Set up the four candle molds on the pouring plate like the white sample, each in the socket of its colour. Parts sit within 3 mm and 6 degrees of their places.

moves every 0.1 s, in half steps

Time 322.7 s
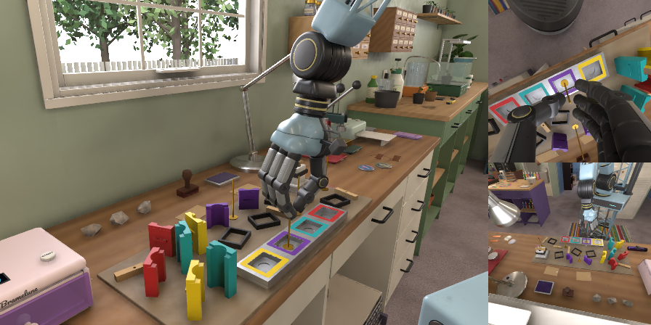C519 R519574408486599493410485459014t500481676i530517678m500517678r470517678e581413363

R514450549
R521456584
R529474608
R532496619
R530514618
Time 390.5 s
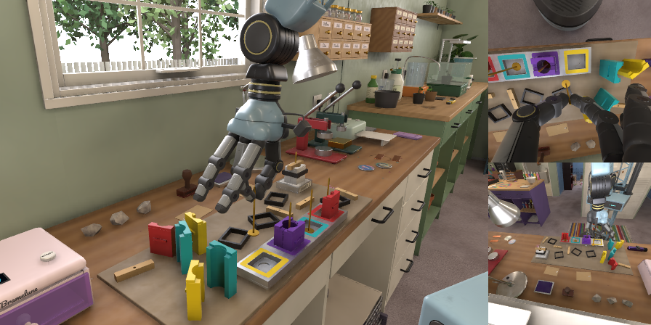C519 R501569403493599493429490430000t500487676i530609670m500509678r470610668e576416368

R529518400r500497502
R521522428
R513520461
R506516483
R503512495
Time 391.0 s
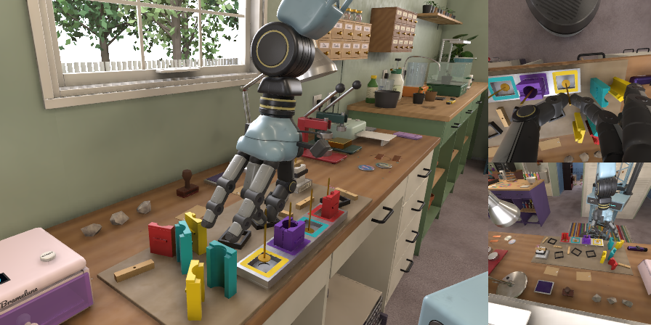C519 R505573391493599492429489430000t500487676i530608670m500509678r470607671e576413362

R501516498
R500516500499500502500
R501512498
R503506499
hold
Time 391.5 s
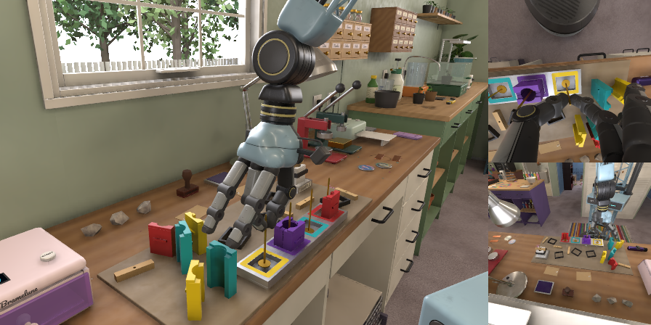C519 R505576391492599492429489430000t500487676i530608670m500509678r470607671e575415365

hold
hold
hold
hold
R502502497
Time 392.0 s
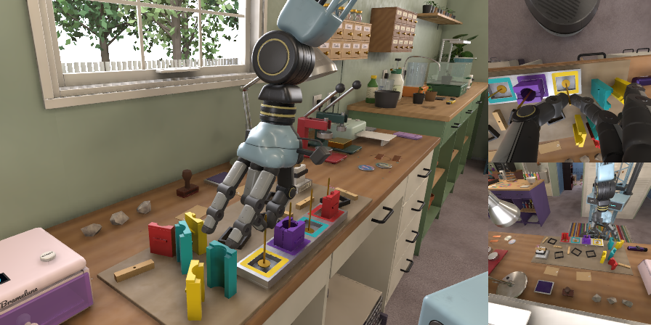C519 R505576391492599492429489430000t500487676i530608670m500509678r470607671e575415365

R502504497
R502506497
R502506497
R501506498
R501506498
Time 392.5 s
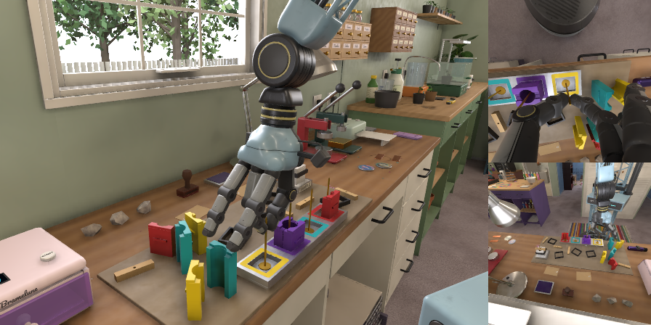C519 R505577390492599492429489430000t500487676i530608670m500509678r470607671e575415365

hold
hold
hold
R501502498
hold
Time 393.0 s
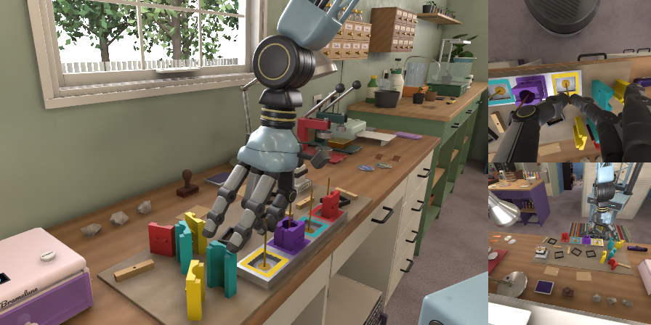C519 R505577390492599492429489430000t500487676i530608670m500509678r470607671e574415366

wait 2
Rt500502499i500503498m500497498
Rt500501500i500501500m500499500
Rt500499500m500501500
hold
Rt500498500i500499500m500501500
Ri500498502m500501500
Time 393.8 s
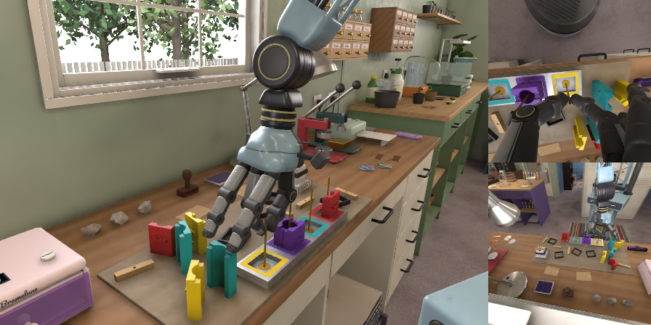C519 R505577390492599492429489430003t500485676i530607670m500511679r470607671e574415366

Rt500494500m500505500r500501499
Ri500508495m500507500r500509494
Rt500496500i500514490r500513490
Rt500499500i500511492m500503500r500514490
Ri500506495r500510492
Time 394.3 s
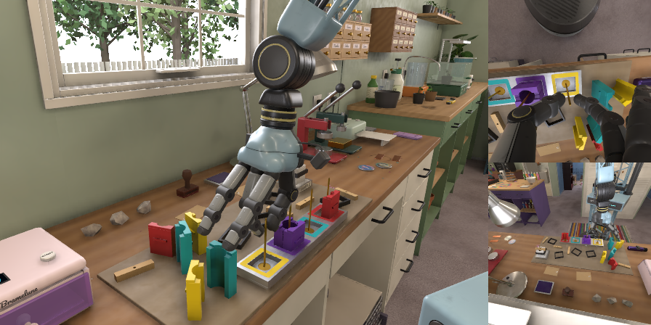C519 R505577390492599492429489430014t500480676i530618663m500518679r470620661e574415366

Ri500505495m500500499r500506495
Ri500505496r500502498
Ri500505496r500504496
R501490498
R501472498i500505496
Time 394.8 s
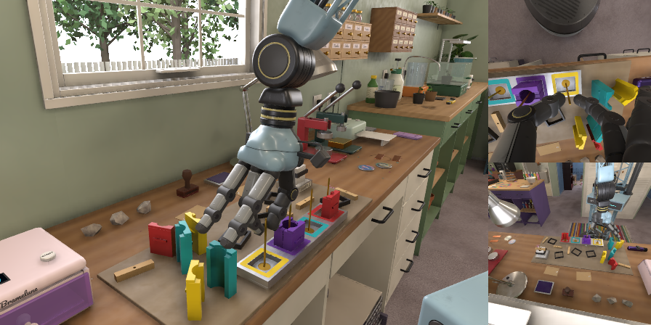C519 R505576391492599492429489430014t500480676i530621660m500518678r470621660e575415365

R494454499500502500500i500504496
R482444496501506498500i500503497
R457450497502514497500t500496500i500503497m500504500
R428468495502522497500t500493500i500504496m500507500
R408494497502528497500t500492500m500507500
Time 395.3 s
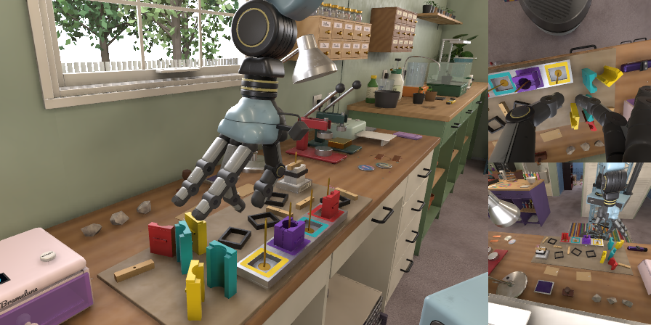C519 R495565390493600494422491439022t500476676i530622660m500522678r470621660e574411358

R402522495502530497500m500505500
R404536494505532496500i500505496
R403542493505532496500
R412538494504528498500i500503497
R437534496503520499500
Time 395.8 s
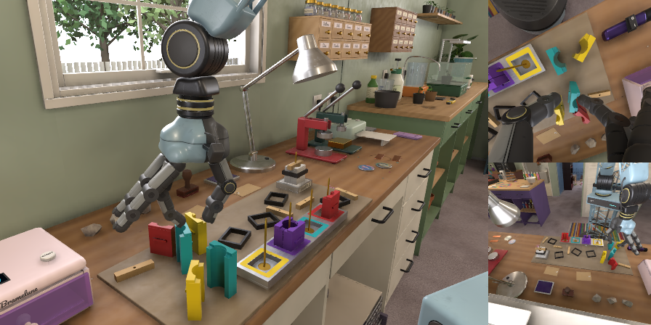C519 R471574389496600497408496461030t500472676i530625656m500525678r470621660e552420362

R466524498502510501500
R487514499502504501500
R498508499
R501504498
hold
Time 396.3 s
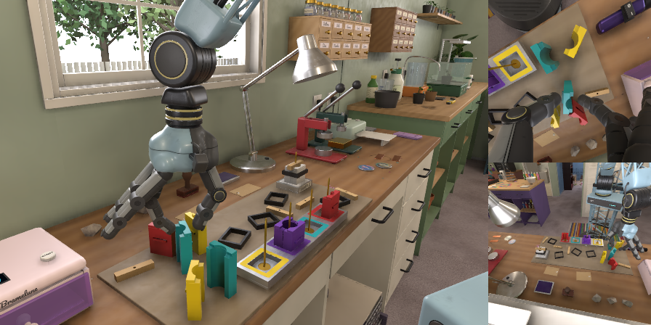C519 R468576389496600498407496464030t500472676i530625656m500525678r470621660e547423362

hold
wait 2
R503508499
R503516499
R503526499
R503528499
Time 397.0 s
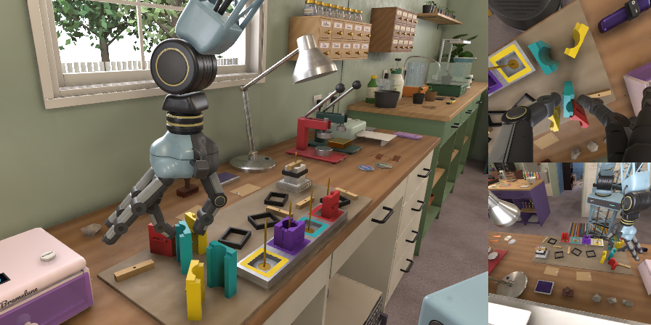C519 R468579389496600498407496464030t500472676i530625656m500525678r470621660e546424363

R503528499
R501522498t500502500m500499500r500503497
R501514498t500506500m500496500
hold
R501504498t500506500m500496500
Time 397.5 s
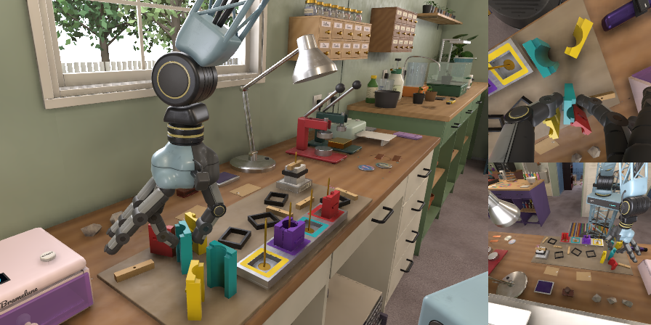C519 R469584390496600498407496464022t500477676i530625656m500522678r470620661e544426365

Rt500505500m500496500
Rt500504500m500496500
Rt500501500m500499500
Rt500503498i500497502m500495498r500503497
Rt500506497i500493506m500491496r500499501
Ri500493506r500495504
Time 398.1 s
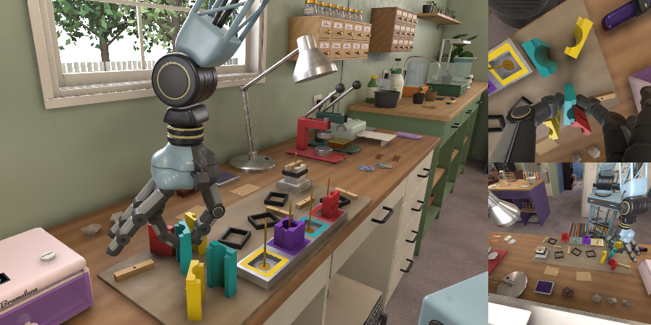C519 R468584390496600498407496464017t500479676i530622659m500520678r470619662e544426365

R501492498t500507498i500492506m500491497r500493506
R501476498t500506498i500492506r500492506
R501452498i500492506r500493505
R501430498i500492505
R509414501500504500500i500492505
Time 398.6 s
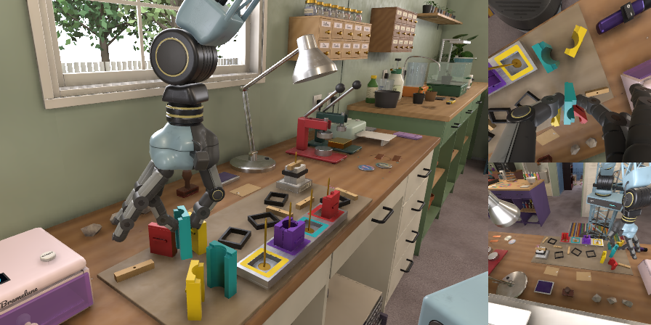C519 R469573390496600499407496464016t500480675i530609668m500520677r470607671e548422362

R520404506500510500500i500492505r500501499
R543402518500520500500i500492505
R570408532498532499500i500492505r500502499
R589422542498540499500i500492504
R597440544498544499500
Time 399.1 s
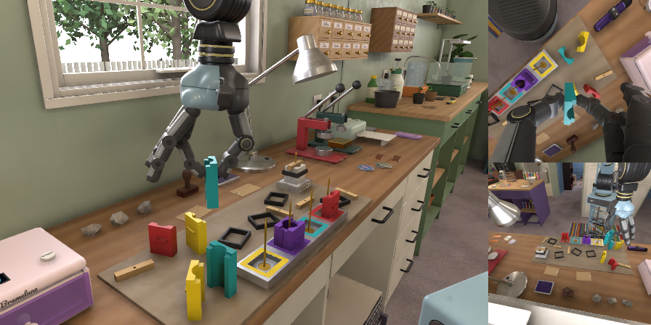C519 R483551397495600499401495487016t500480675i530598675m500520677r470607671e564410350

R597462542500544500500
R597484542500544500500i500498501
R596496543501544498500
R596500543499546497500
R596500543498544499500
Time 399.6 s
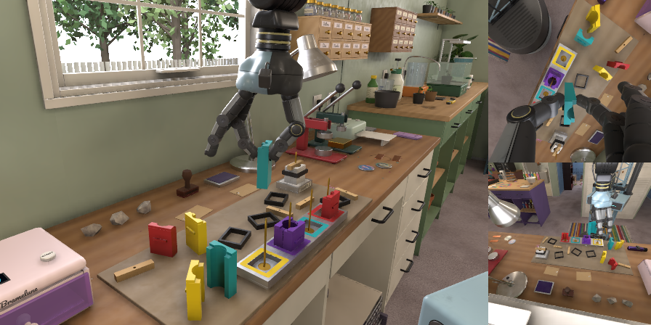C519 R507548408496600501404496526016t500480675i530595676m500520677r470608671e575405343

R597502542500544500500
R597506542501544498500
R595516541501544498500
R583532538500538500500
R561550527500528500500
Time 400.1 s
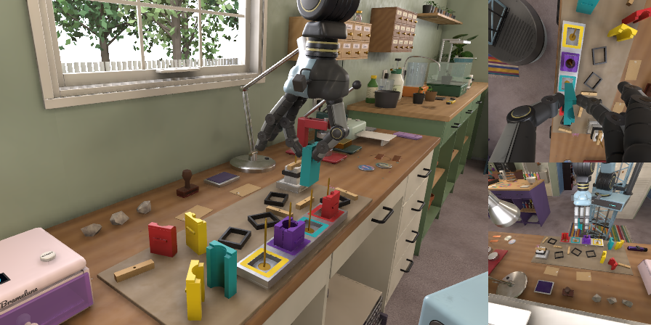C519 R529552418496600502419496558016t500480675i530595676m500520677r470608671e580404342

R532564513501516498500
R512572503
R503576499
R501572498
R499562497
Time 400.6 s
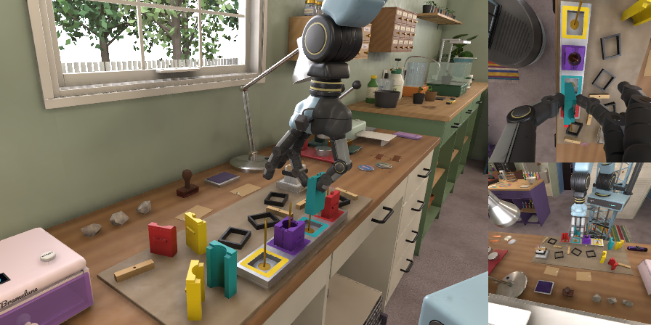C519 R532570420497600502422496562016t500480675i530595676m500520677r470608670e576409354

R499552497
R500538496
R501524498
R502512497
hold
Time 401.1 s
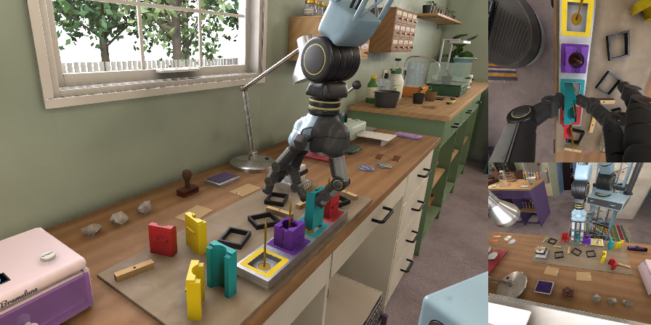C519 R532577419497600502422496562016t500480675i530595676m500520677r470608670e573413360

hold
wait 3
R502502501
R501506503501498503500
R501510506497498505500
R504510505496500507500
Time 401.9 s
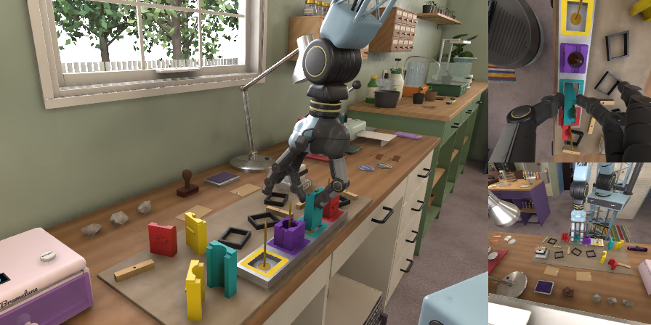C519 R532578420495600501421495561016t500480675i530595676m500520677r470608670e574413362

R507508504
R506506501
R500506496503500495500
R496508491507500493500
R493508489510500492500
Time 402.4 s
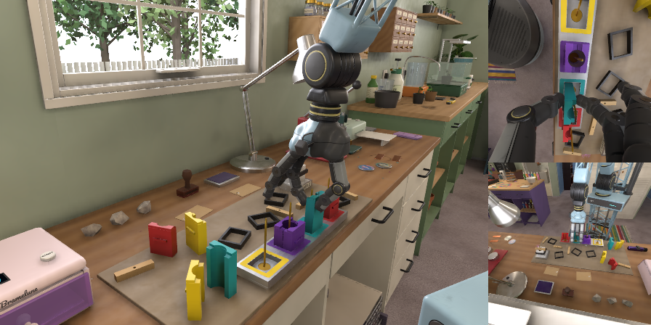C519 R532580420496600503421495562016t500480675i530595676m500520677r470608670e573414363

R495508490510500495500
R500508493
R503508495
R502506497501500498500
hold
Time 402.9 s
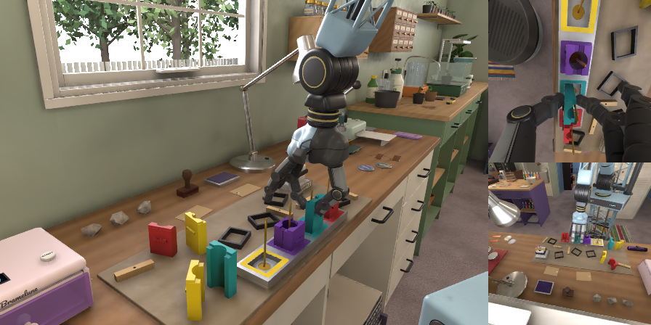C519 R532581419498600507421495561016t500480675i530595676m500520677r470608670e568414361

hold
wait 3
Rt500504499m500493498
Rt500501499m500498499
Rt500499500m500501500
hold
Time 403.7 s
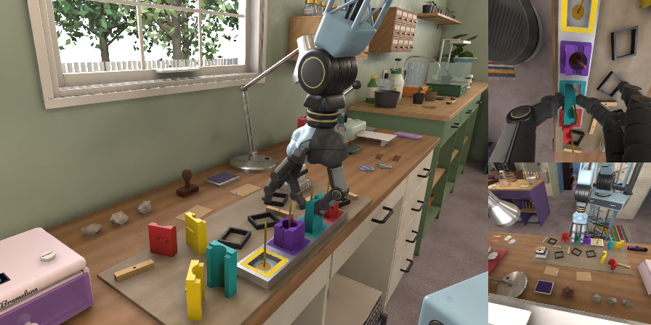C519 R531581419499600507421495561019t500479676i530595676m500521678r470608670e568414361

Rt500499500m500501500
Rt500499500m500501500
Rt500497500m500503500
Rt500497500
Rt500496500i500508496r500505497
Ri500517491r500509494
Ri500523486r500507495
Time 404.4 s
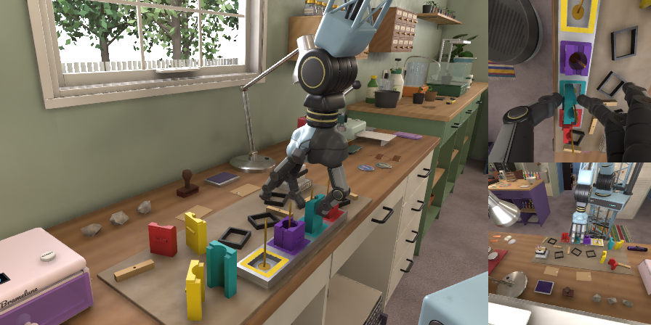C519 R531581419499600507421495561027t500474676i530606671m500524678r470613667e568414361

Ri500519487r500506496
R501498498t500499500r500508494
R501484498i500508493
R499468497
R487448494500498500500i500504497r500505495
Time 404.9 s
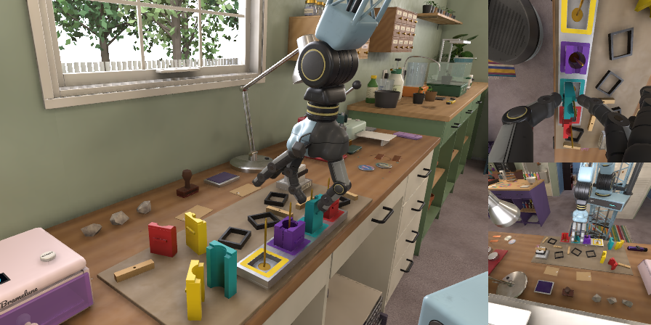C519 R531578419499600507421495561028t500473676i530622659m500524678r470621661e569413359

R468440492501496498500t500498500i500502498m500502500
R431442485503492495500t500495500m500506500r500503497
R401454481506488494500t500491500m500509500
R383474476506486494500t500489500m500511500
R382490478506486494500t500488500m500512500
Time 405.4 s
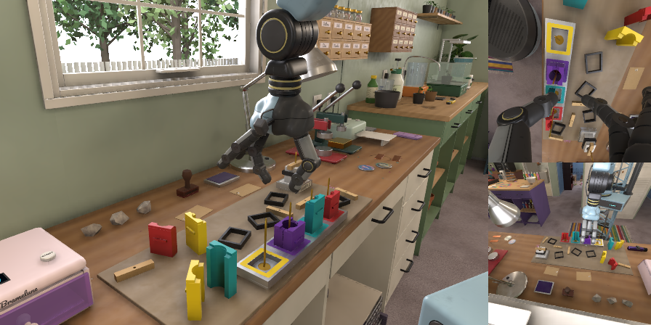C519 R511566415502599511416496554046t500465676i530624657m500534678r470624657e565410349

R383502476506486494500t500490500
R383504476508486495500t500494500
R386502476508486495500
R384502477509486496500
R384512477509486496500e424540512
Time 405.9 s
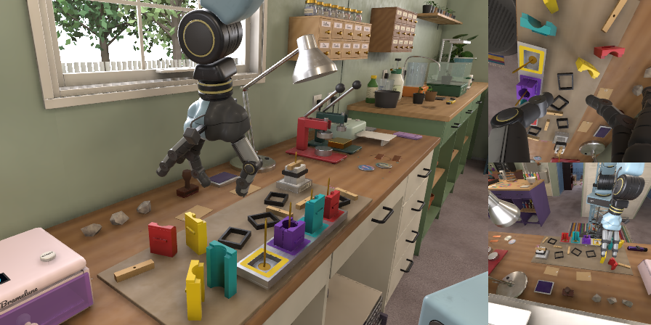C519 R481566410505598517410497543060t500457676i530624657m500541678r470624657e548416349

R383526476509486496500
R384542477508486495500
R389554478508486495500
R416556483507488497500
R448550489504492500500
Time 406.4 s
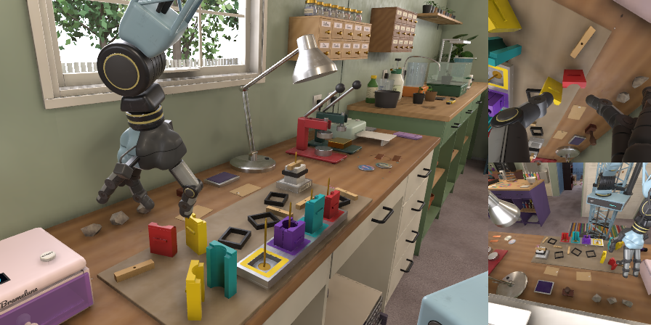C519 R456577405508597524406500533060t500457676i530624657m500541678r470624657e527428350

R477536495503496502500
R493522496
R501510498
hold
hold
